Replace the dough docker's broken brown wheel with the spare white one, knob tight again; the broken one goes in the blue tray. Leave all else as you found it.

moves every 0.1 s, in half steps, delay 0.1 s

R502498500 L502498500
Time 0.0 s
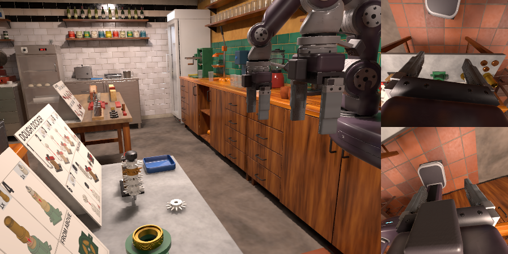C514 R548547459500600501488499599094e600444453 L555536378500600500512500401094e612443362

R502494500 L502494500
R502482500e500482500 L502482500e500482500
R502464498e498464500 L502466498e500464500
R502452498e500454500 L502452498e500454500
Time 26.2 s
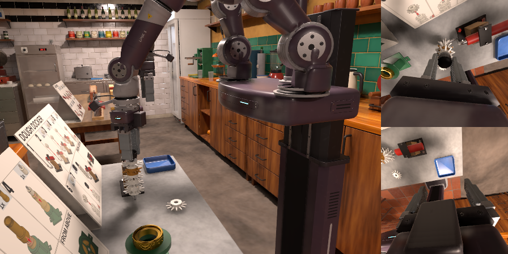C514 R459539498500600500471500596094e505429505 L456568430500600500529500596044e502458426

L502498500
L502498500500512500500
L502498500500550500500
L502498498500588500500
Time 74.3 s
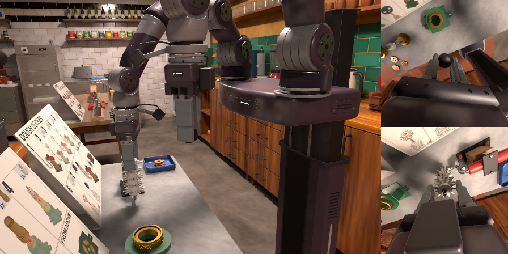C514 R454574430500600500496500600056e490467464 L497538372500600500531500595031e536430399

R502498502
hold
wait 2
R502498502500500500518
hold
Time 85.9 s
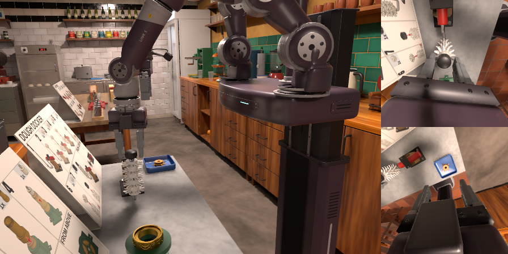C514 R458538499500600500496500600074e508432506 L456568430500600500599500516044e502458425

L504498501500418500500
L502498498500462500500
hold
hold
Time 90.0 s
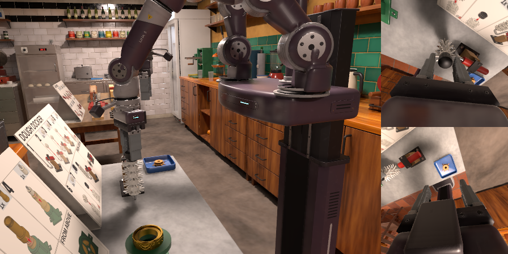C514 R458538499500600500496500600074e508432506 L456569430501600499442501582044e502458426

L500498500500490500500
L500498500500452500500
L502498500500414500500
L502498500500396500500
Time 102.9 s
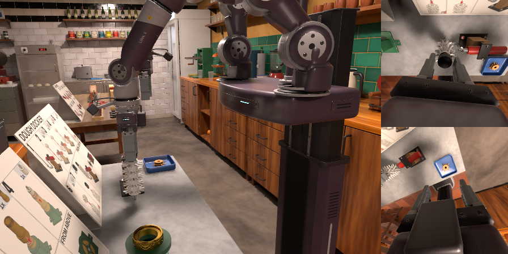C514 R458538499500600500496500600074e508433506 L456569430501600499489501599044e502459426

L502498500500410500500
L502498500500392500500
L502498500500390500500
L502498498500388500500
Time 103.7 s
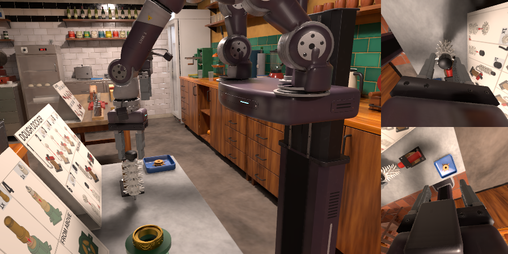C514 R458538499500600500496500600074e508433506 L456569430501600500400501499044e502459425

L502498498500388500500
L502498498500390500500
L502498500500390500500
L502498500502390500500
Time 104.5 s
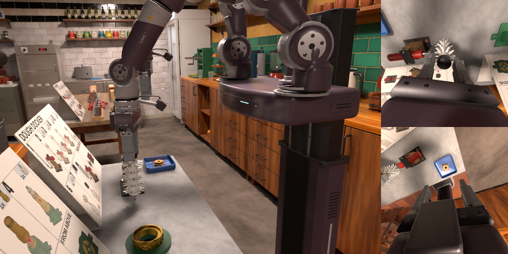C514 R458538499500600500496500600074e508433506 L456569430500600500508500400044e502458425

L502498500502390500500
L502498498500390500500
L502498498500390500500
L502498500502390500500
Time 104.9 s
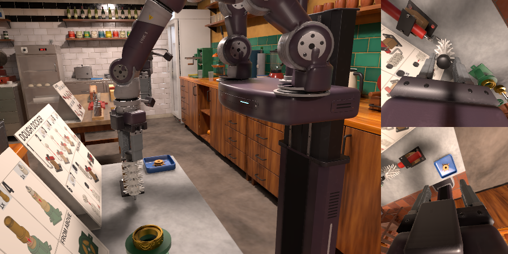C514 R458538499500600500496500600074e508433506 L456569430499600500578500438044e502458426

L502498500502390500500
L502498498500390500500
L502500498500390500500
L502500500500388500500
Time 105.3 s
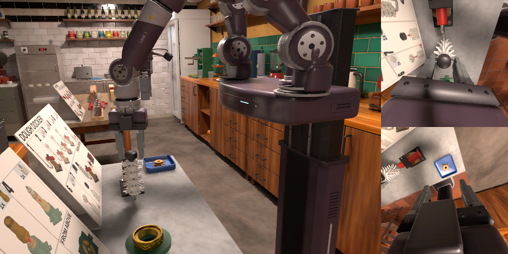C514 R458538499500600500496500600074e508433506 L456569430500600499599501514044e502458426

L502498500500398500500
L502498498500440500500
L502498498500480500500
hold
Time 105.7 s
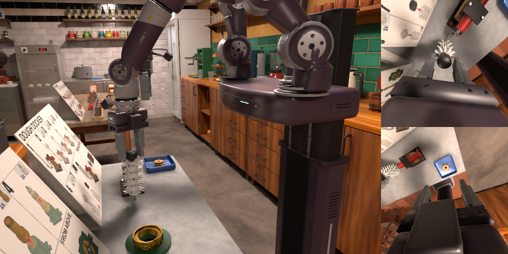C514 R458538499500600500496500600074e508433506 L456569430500600499575500566044e502459426

hold
L504498501500500500474
hold
hold
hold
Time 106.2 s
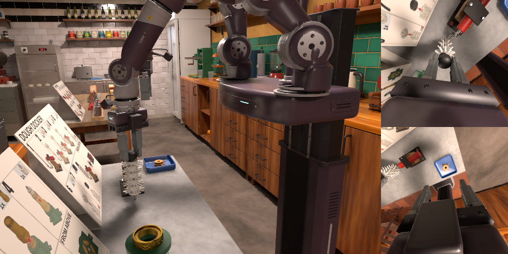C514 R457538499500600500496500600074e508433506 L456569430500600499575500566031e502459426

L504498499500510500500
L504498501500548500500
L504498501500586500500
L504500501500602500500
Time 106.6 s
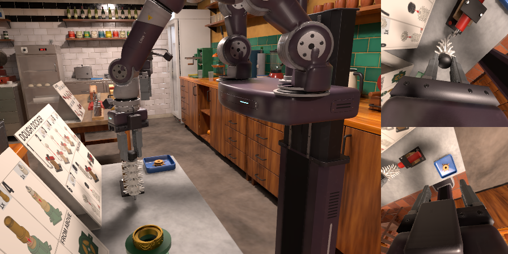C514 R457538499500600500496500600074e508432506 L456569430500600499584501555031e502459426

L504500501500604500500
L504500501500606500500
L504500501500606500500
L506500501500606500500
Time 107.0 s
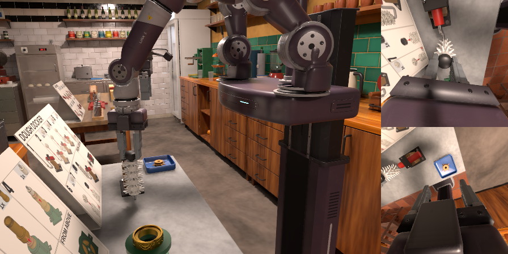C514 R457538499500600500496500600074e508432506 L456569430500600500598500482031e502459426

L506500501500606500500
L506500501500606500500
L506500501500604500500
L506500499500606500500
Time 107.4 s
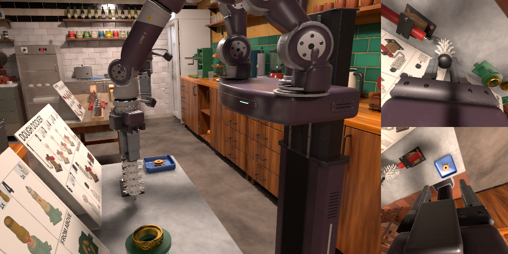C514 R457538499500600500496500600074e508432506 L456569430500600500558500418031e502459426

L506500499500606500500
L506500499500606500500
L506500499500604500500
L506500499500606500500
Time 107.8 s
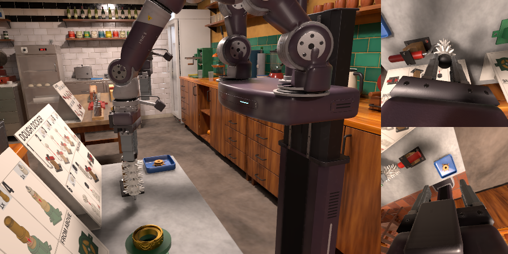C514 R457538499500600500496500600074e508432506 L456569430500600500484500401031e502459425

L506500499500606500500
L506500499500606500500
L507500497500606500500
L507500497500606500500
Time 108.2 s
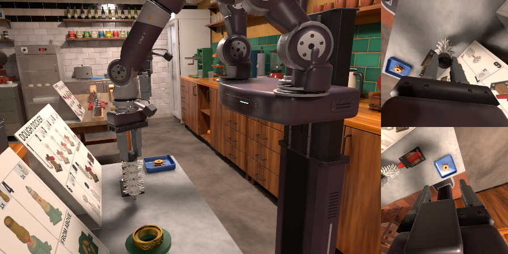C514 R457538499500600500496500600074e508432506 L456569430500600501420501441031e502459425

L507500497500604500500
L507500497500598502500
L507500497500590502500
L505500497500580500500
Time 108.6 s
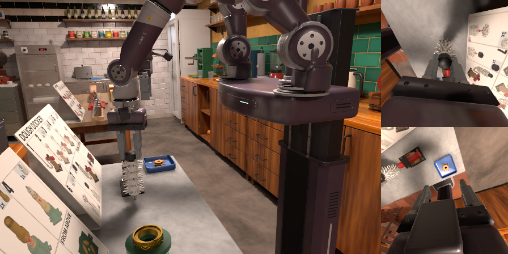C514 R457538499500600500496500600074e508432506 L456569430501600500401501512031e502459425

L505500497500568500500
L505498497500556502500
L505498497500548500500
L505498497500538500500
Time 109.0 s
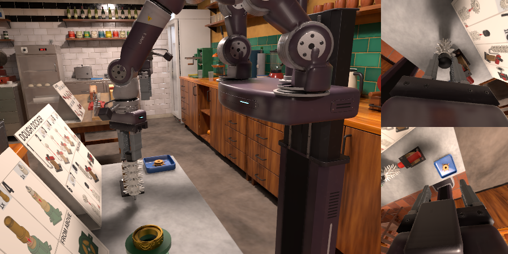C514 R457538499500600500496500600074e508432506 L456569430501600500419501558031e502459426

L505498497500530500500
L505498497500526500500
L505498497500522500500
L505498497500516500500
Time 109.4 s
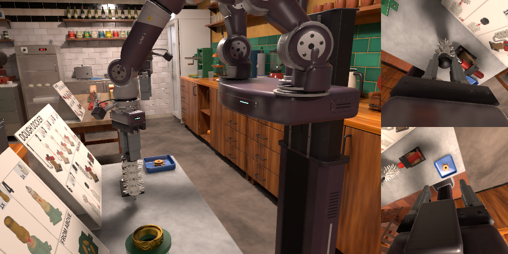C514 R457538499500600500496500600074e508432506 L456569430501600500434501575031e502459426

L505498497500510500500
L502498498500500500500
hold
hold
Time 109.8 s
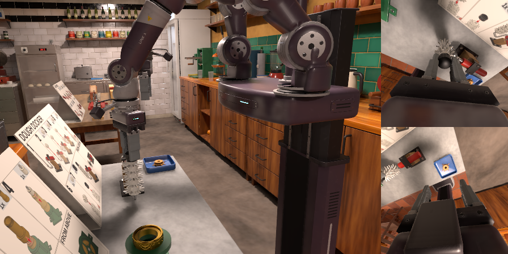C514 R457538499500600500496500600074e508432506 L456569430501600500439501579031e502459426

hold
hold
L504498499500498500540
L504498499500498500540
L502498498500500500531
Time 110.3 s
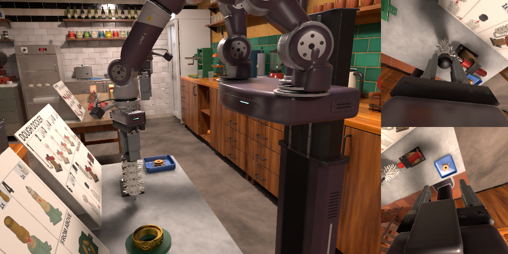C514 R458538499500600500496500600074e508433506 L456569430501600500438501579064e502459426

L500498500500500500500
hold
L502484500
L504460499500498500500
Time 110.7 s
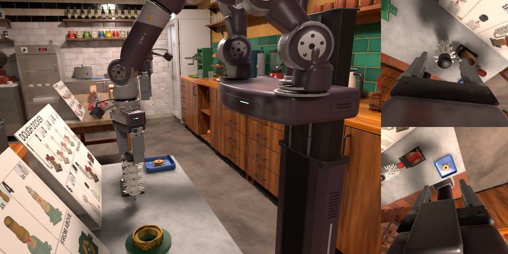C514 R458538499500600500496500600074e508433506 L456569430501600500438501579080e502459426

L514434492500492500500
L527418484500482500500
L547420472500476500500
L568432459500476500500
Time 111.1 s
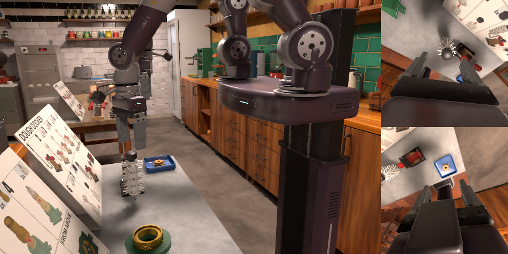C514 R457538499500600500496500600074e508433506 L459555428500600500431500573080e511447423

L577448452500476498500
L577456452500478498500
L568464457500480498500
L557470463498484498500
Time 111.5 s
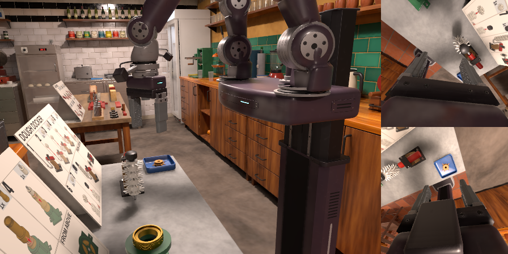C514 R458538499500600500496500600074e508433506 L473545419500600500421500562080e521438419

L546478471498486498500
L536482480498490498500
L522488488500494498500
L511494496
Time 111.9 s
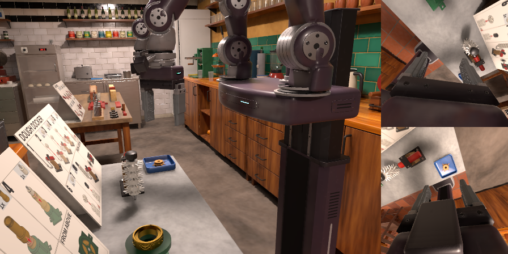C514 R458538499500600500496500600074e508433506 L483540413500600500415500553080e531432417

hold
hold
hold
hold
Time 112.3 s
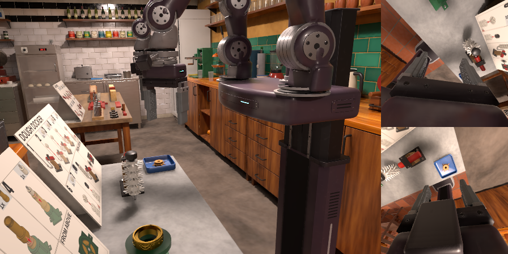C514 R457538499500600500496500600074e508433506 L483540413501600500415500553080e531432416

hold
hold
hold
hold
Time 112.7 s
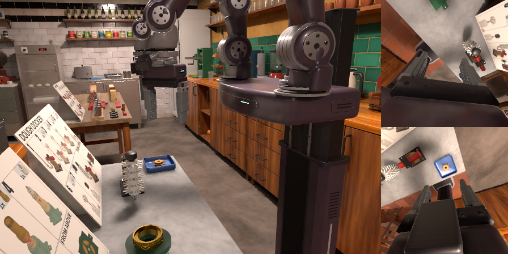C514 R458538499500600500496500600074e508433506 L483540413501600500415501553080e531432416

hold
hold
hold
hold
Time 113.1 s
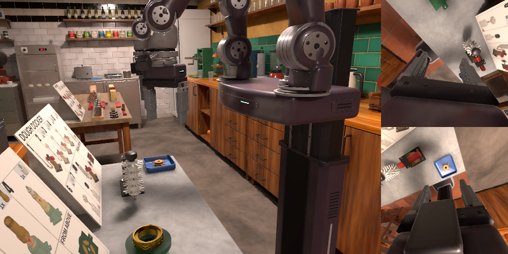C514 R457538499500600500496500600074e508433506 L483540413501600500415501553080e531432416

done
